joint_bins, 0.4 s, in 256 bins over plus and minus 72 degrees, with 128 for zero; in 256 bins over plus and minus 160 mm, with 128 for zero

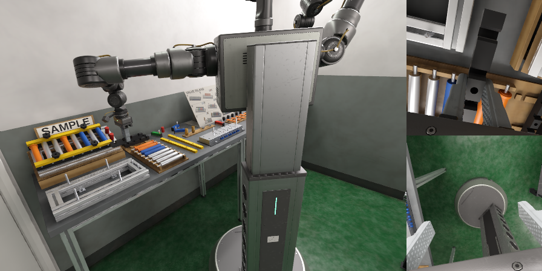R joints 169 34 -146 144 -44 37 -138, 316 -282 423, 0 0 -100, -62 -78 0, 110. L joints 88 106 -104 108 -75 -4 42, 217 647 139, 0 -1 -100, 76 65 -1, 20. Torso joints 808. Base. Camera -780 267 525, 93 -2 -38, -5 -100 -7

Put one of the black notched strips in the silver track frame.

129 128 128 128 128 129 128 255 111 141 133 114 140 138 102 35 125 128 128 128
